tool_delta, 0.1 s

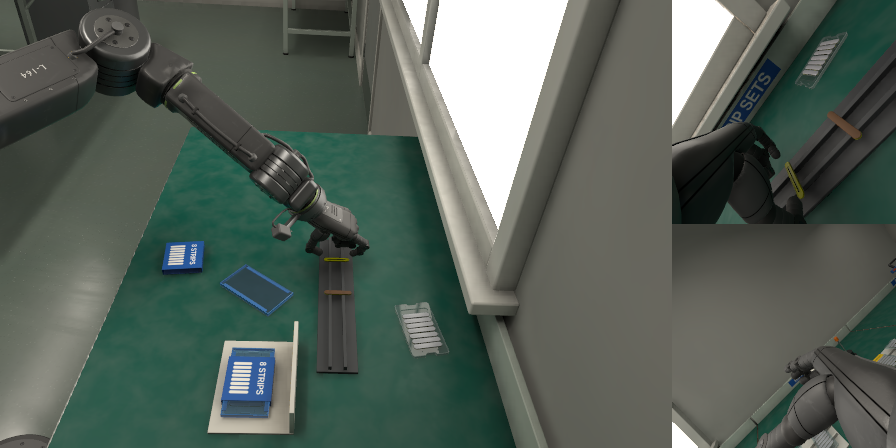R -419 308 12, 71 10 70, 71 -8 -70, 81, tips 13 -10 103, 18 89 104, 3 90 105, -11 90 102, -24 88 86. L 32 604 700, -1 98 19, -100 -1 -1, 30, tips 13 -10 91, 13 -68 91, 5 -36 62, -8 -34 56, -18 -33 50. Base. Camera 630, 3 61 79, 100 -5 0

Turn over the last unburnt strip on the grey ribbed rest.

R500500500500500500500 L498499500500476500501t500500500i500500500m500500499r500500500l500500500 B500500500
